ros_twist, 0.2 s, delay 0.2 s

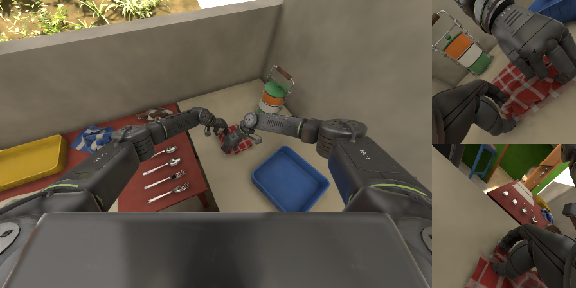R 465 -74 817, 0 0 -100, -34 94 0, 27, tips 12 20 105, 20 59 105, 5 59 105, -8 34 55, -18 33 50. L 568 -25 817, 1 -1 -100, -37 93 -1, 27, tips 13 -20 104, 20 -59 105, 5 -60 105, -8 -34 55, -17 -32 50. Base. Head 0 60. Camera 122 -1 1472, 50 0 -87, 0 -100 0

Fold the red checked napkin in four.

right_twist: {linear: {x: -0.003, y: 0.013, z: 0.001}, angular: {x: 0.00, y: 0.00, z: 0.00}}
right_gripper: {position: 0.040}
right_thumb: {thumb_x: 0.000, thumb_y: -0.015, thumb_z: 0.000}
right_index: {index_x: 0.000, index_y: 0.017, index_z: 0.000}
right_middle: {middle_x: 0.000, middle_y: 0.017, middle_z: 0.000}
right_ring: {ring_x: 0.000, ring_y: 0.000, ring_z: 0.000}
right_little: {little_x: 0.000, little_y: 0.000, little_z: 0.000}
left_twist: {linear: {x: -0.005, y: 0.012, z: -0.001}, angular: {x: 0.00, y: 0.00, z: 0.00}}
left_gripper: {position: 0.041}
left_thumb: {thumb_x: 0.000, thumb_y: 0.014, thumb_z: 0.000}
left_index: {index_x: 0.000, index_y: -0.013, index_z: 0.000}
left_middle: {middle_x: 0.000, middle_y: -0.017, middle_z: 0.000}
left_ring: {ring_x: 0.000, ring_y: 0.000, ring_z: 0.000}
left_little: {little_x: 0.000, little_y: 0.000, little_z: 0.000}
cmd_vel: {linear: {x: 0.000, y: 0.000}, angular: {z: 0.00}}
head: {pan: 0.00, tilt: 0.00}
